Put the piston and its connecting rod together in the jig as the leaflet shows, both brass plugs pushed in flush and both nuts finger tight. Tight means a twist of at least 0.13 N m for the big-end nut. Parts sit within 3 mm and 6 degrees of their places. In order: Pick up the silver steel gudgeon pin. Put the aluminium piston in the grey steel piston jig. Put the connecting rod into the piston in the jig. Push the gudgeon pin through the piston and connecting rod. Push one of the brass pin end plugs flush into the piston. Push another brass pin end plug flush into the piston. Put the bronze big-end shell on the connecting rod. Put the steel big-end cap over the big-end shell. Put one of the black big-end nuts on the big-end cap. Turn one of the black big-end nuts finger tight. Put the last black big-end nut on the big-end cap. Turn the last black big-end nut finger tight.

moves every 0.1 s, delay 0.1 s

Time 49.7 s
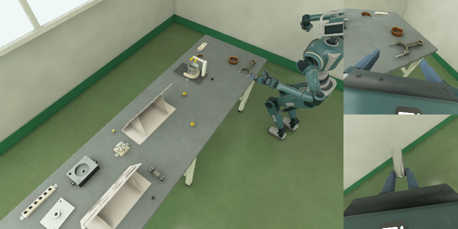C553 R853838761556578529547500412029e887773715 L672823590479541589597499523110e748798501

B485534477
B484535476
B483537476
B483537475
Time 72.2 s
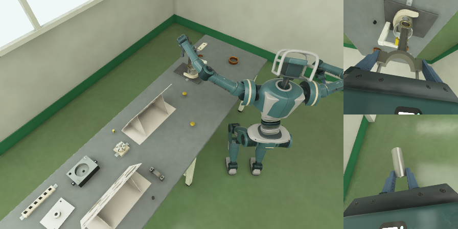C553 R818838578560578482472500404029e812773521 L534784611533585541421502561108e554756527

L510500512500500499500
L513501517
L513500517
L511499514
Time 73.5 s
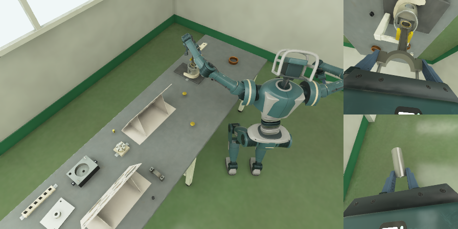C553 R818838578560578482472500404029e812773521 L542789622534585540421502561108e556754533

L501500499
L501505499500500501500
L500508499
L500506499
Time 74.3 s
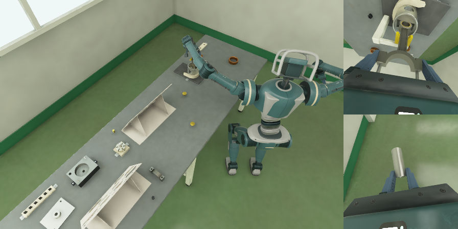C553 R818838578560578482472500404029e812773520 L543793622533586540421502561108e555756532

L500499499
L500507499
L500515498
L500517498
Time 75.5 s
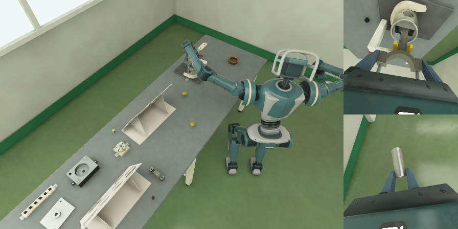C553 R818838578560578482472500404029e812773521 L543803622533585541421501561108e553760530

R487486511 L500500499
R478482520 L498493497
R472484525 L496486495500500500500
R469487528 L495480494e500498497
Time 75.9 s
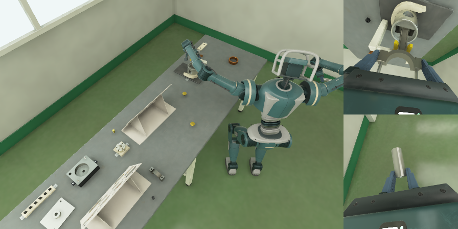C553 R812833584560578482472500404029e809767526 L542801621533586540421502561110e553759530

R469490527e474476535 L495478493
R474494523e476481529 L496470494
R482496517e483490520 L497461495
R491499508e492496510 L499455497
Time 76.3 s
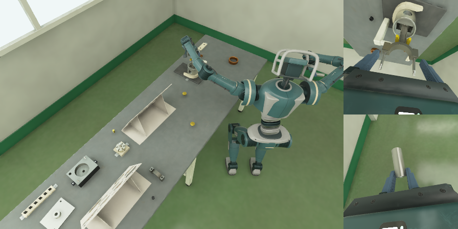C553 R800829595560578482472500404029e797757543 L540787618533585540421502561110e555755530

R497499503 L501455499
L501463500
L501473500
L500486500
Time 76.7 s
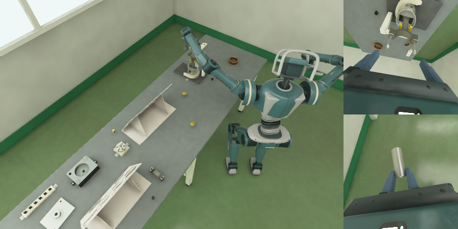C553 R799830596560578482472500404029e797757544 L540771618533586540421502561110e561748537

hold
hold
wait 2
R500499499 L499501500
R501498499 L498502501
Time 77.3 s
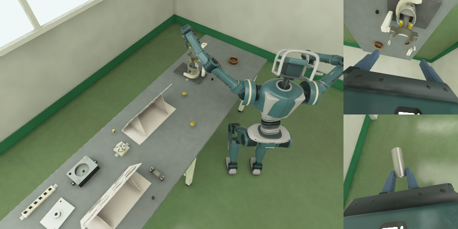C553 R799829596560578482472500404029e797757544 L540770618533586540421502561110e562748537

hold
hold
hold
B500500502
B500500511
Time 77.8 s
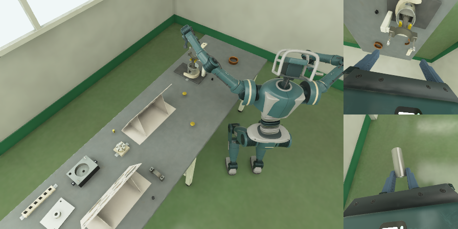C553 R799829596560578482472500404029e797757544 L539771618533586540421502561110e562748538

B501500526
R499499500 B502500541
B503501554
B503501563
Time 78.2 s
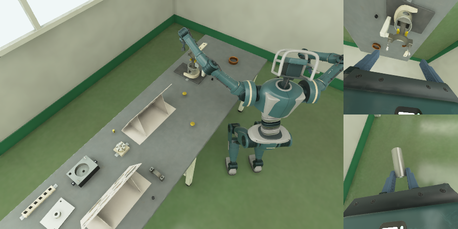C553 R790829607562578488481500402029e791757557 L529771606529586543415502553110e558748525

B503501570
B503501574
B503501573
B503501569
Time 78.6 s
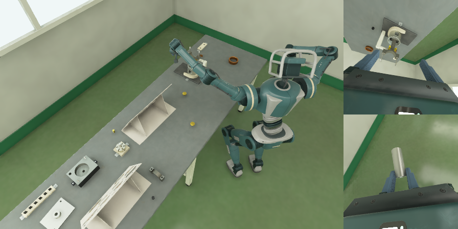C553 R764829628563578501501500400029e775757581 L509771574519586548406502535110e554748500

B503501561
B502501551
B502500538
B501500523
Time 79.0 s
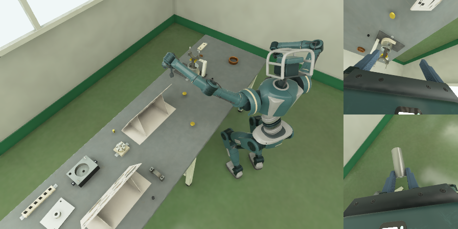C553 R740829642562578511519500402029e760757596 L498771545511585551402502518110e554748481

B501500510
B502501511
B505501523
B509502539
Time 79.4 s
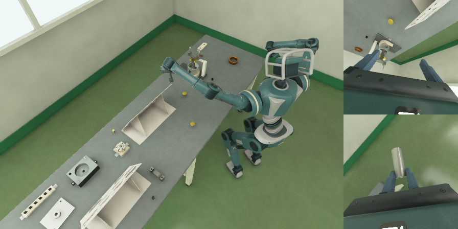C553 R734829645561578514522500402029e758757598 L496770539509586551401502515110e554748479

B512502553
B514503563
B515503570
B516503574
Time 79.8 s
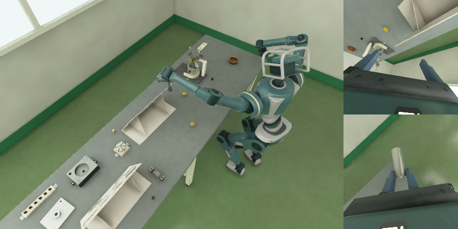C553 R705829656558578524538500408029e732757617 L488770512500586552400502498110e557748460

B516503574
B515503569
B513503561
B511503551
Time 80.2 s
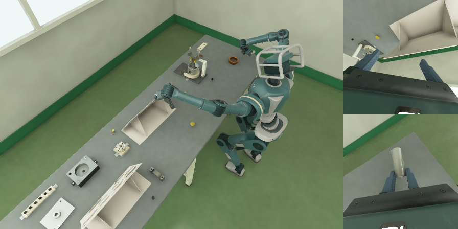C553 R671829663553578534555500416029e709757628 L485771480491586551402502479110e561748445

B508502538
B505501523
hold
hold
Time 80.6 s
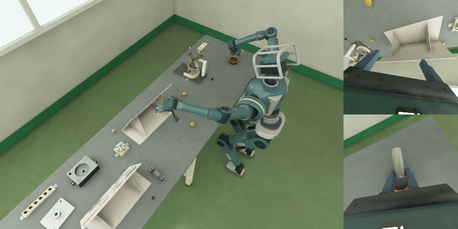C553 R649829664548578541565500424029e691757634 L487771460484585550406502467110e566748434

hold
hold
hold
R506488502499499500500
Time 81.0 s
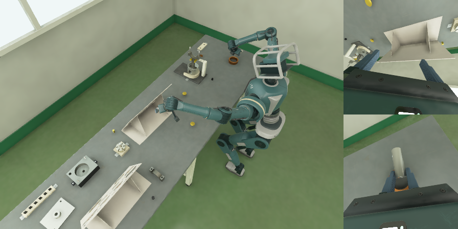C553 R649829664548578540565500424029e691757634 L487771460485586549405502467110e566748434

R512475505497498500500
R519462508495496501500
R524456510493494501500
R529455510491493501500e539489487
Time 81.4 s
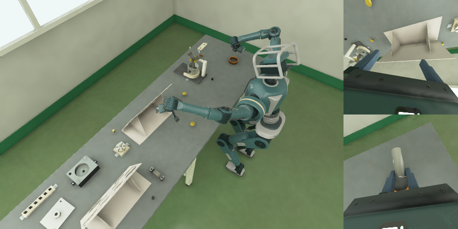C553 R654820666546580538567497426029e700755632 L487771460485586549405502467110e566748434

R531457509491492502500e536483482
R533460508490490503500e536484479
R535465507489488504500e536488478
R533473506489486504500e533493480
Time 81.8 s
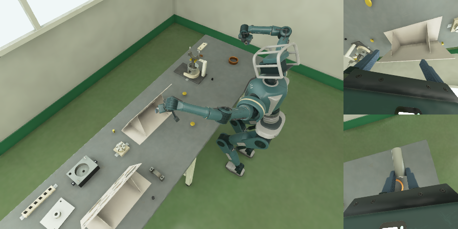C553 R669801670536588531578490438029e720750623 L487771460485586549406502467110e566748434

R529482504489486504500e528498483
R524491502490485505500e525504487
R520497501491484506500e523506488
R516502500492484506500e520510493
